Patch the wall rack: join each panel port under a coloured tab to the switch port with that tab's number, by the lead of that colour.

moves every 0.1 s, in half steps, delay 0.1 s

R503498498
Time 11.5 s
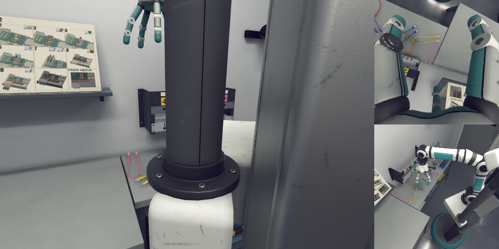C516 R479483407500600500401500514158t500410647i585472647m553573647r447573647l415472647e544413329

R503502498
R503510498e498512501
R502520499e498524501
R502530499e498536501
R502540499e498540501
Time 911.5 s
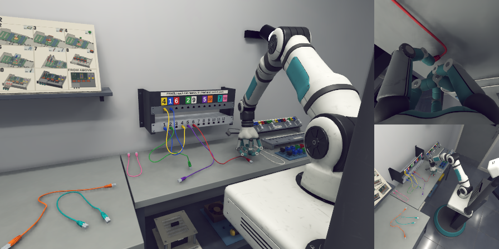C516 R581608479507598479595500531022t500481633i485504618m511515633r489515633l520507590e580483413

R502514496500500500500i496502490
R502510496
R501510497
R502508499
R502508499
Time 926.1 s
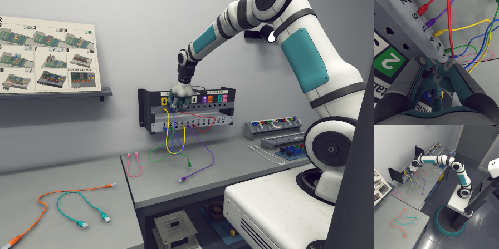C516 R492550484484593534411501455007t500498641i486505614m505513639r490517642l521507589e557462382

R497486507511500505500m497489493r504489494
hold
hold
hold
hold
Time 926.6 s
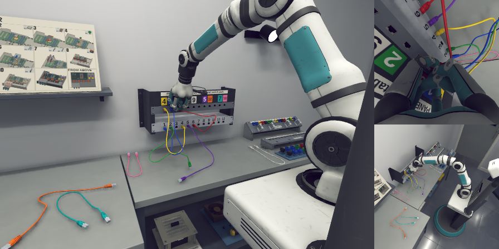C516 R492549485482591538410501455006t500496642i486505614m505511638r490515642l521507589e558461380

hold
hold
R497488507
hold
R499490506
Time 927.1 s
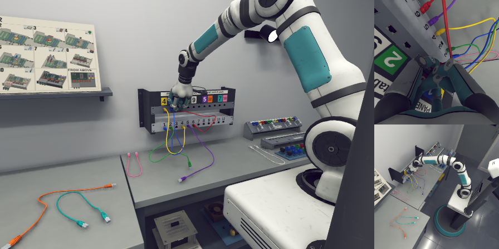C516 R492549485482591538410501455006t500497642i486505614m505511638r490515642l521507589e558461381

hold
R499490506
hold
hold
R497490507505500504500
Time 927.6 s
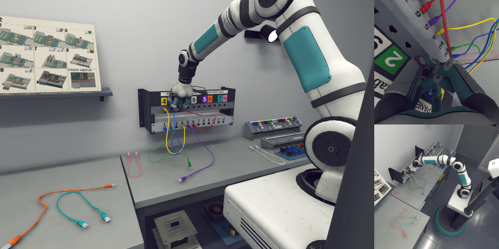C516 R492549485482591538411501455006t500497642i486505614m505511638r491515642l521507589e558461381

R496490508
R493488512505500504500
R492488513
R492488513507498503500
R493488512508498504500
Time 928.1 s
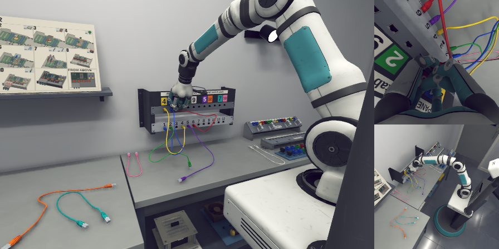C516 R492549486482590539410501456006t500496642i486505614m505511638r491515642l521507589e557461381

R493488512
R493488514505500504500
R491488516508500504500r502489494
R489488519
hold
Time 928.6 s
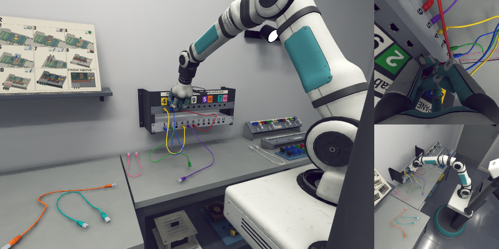C516 R492549486481589541411501455006t500496642i486505614m505511638r491515642l521507589e558461381

Rt500508494
hold
hold
hold
R494488516
R496488512
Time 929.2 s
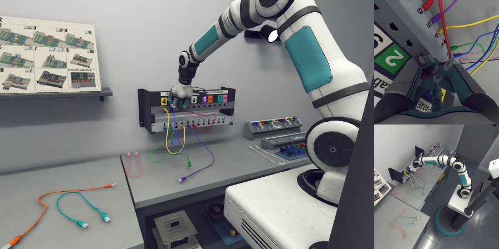C516 R491549486481589541410501455006t500495642i486505614m505510638r491514641l521507589e557461381

R497490507504500502500
R499492503
R502494499501500502500
R504494495
R506496491498498501500t500509494m496491493r502489494
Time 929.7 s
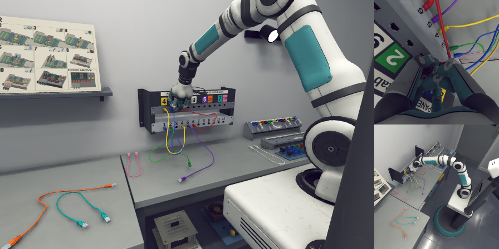C516 R492549486480589542410501456006t500495642i486505614m506510638r491514641l521507589e558460380

R508498487t500508495
Rt500507495r503489494
Rt500507496m497490493
Rm497492494
hold
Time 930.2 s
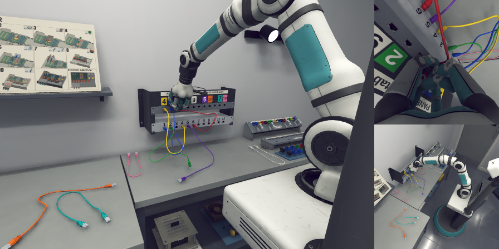C516 R492548485480589541411501455004t500495642i486505614m504508636r489513642l521507589e559459379

hold
hold
hold
hold
Rt500502498m497494499r501497498
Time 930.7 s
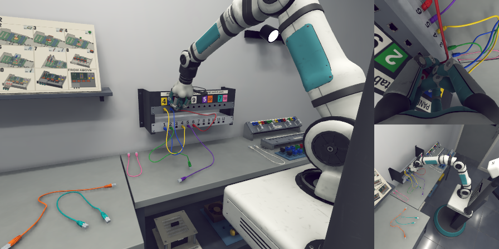C516 R492548485479589541411501455003t500496643i486505614m504506635r489513642l521507589e559459378

Rt500488503m501500503r499503502
Rm501501503r500502503
Rt500489503m503503504r502500502
Rt500489502m503503504r502498501
Rt500489501m504503504r502498501
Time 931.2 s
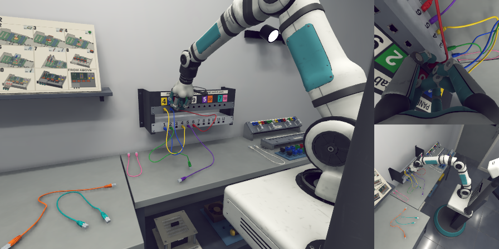C516 R492548484480589541411500455011t500484645i486505614m503506637r489515644l521507589e559459378

Rt500492501m504503505r501499502
Rt500498499r502497501
Rm505504505r501496501
Rt500502498m508507506
Rt500502498m511509507r499496500
Rt500502498m511509507r498497498
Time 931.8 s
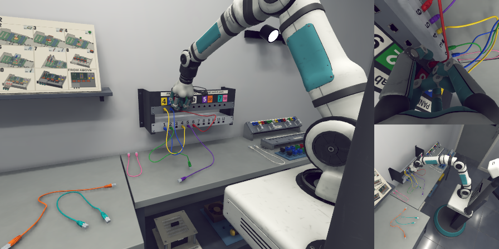C516 R492548484480589541411500455015t500476645i486505614m504506640r491513647l521507589e559459378

Rt500502498m511509507r496498498
Rt500502498m511509507r493500499
hold
R503502498
R506496494499502498500t500502498m504505505r503499500
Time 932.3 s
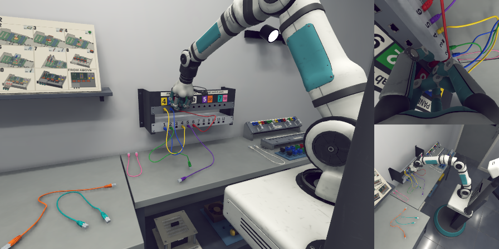C516 R492548484479589541411500455016t500479642i486505614m505507641r487514646l521507589e559459378

R507488488496502498500m505507505r508499499
R508480483496500498500t500502498m505506505r509499499
R510474479496500498500t500502498m504505504r503499500
R514478478496500498500t500502498m501501502r499500501
R513488487t500502498r497500501
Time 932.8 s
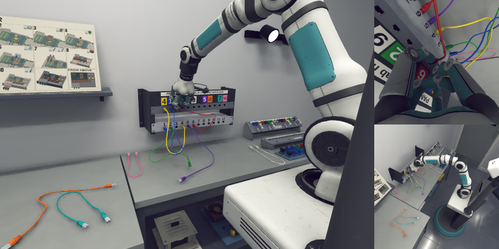C516 R493545482481590539410501456017t500481640i486505614m510513646r493513646l521507589e560458376

Rt500502498
Rt500502498
Rt500501497
R509492489t500501498
R518484476498500501500t500501498
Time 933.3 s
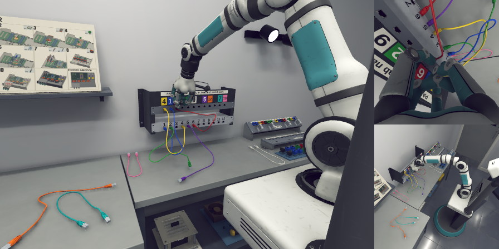C516 R495543480482591538410501455016t500484636i486505614m510513647r491513647l521507589e561457375

R530480458496500501500
R542486445493500497500t500501499
R549490438492502496500
R550492435492502496500
R550490435493502497500
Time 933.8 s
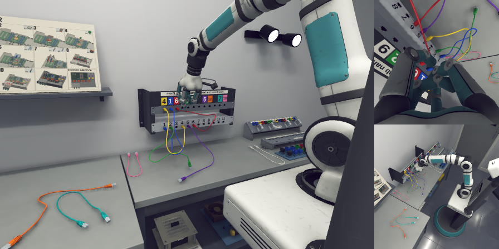C516 R501540470483592535410500456016t500485635i486505614m510513647r491513647l521507589e568453366

R548490436493502497500
R550490435491504497500
R548492436491504497500
R535492455
R517496482
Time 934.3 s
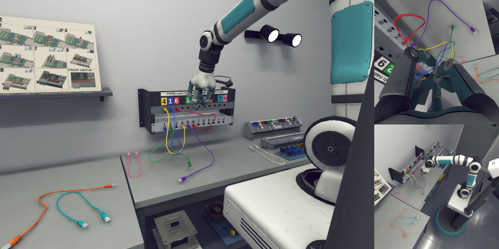C516 R515538451487595529409500458015t500485634i486505614m510513647r491513647l521507589e577449351

R505498497
hold
Rt500505499i501500502m498497495r502497496l496498515
R507502496496516501500t500504498i548484536m498497489r502497490l456485557
R510506490489538502500t500500498i609465527m500500489r500500489l392465556
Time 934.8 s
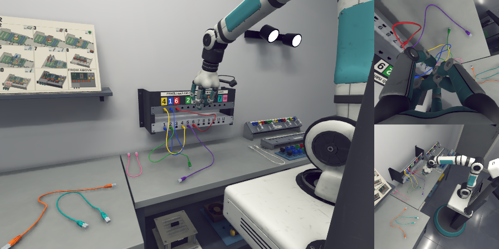C516 R517538449487595528409500458013t500486634i486505615m509513646r491512646l521507590e579449349

R513508487485552503500t500494499i613463509m503504490r497504490l371458528
R513508487486554505500t500495498i583473487m503504494r496506496
R514506485487554506500i536488482r497504497
R514506485487556509500i512496491l484495488
R515508487488556511500i508498494l493498494
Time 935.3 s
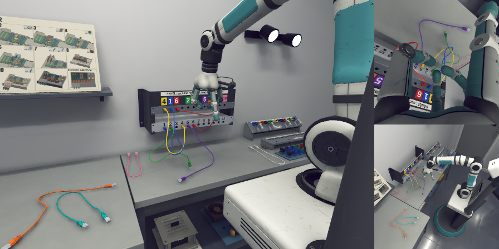C516 R520540445495598521400494501020t500483633i602467639m510514633r489515634l394466635e577449351

R515508487490554510500i507498494
R516508484491556511500i504499497
R516508484492556513500i505498495
R516508484493556514500
R516508484496556515500
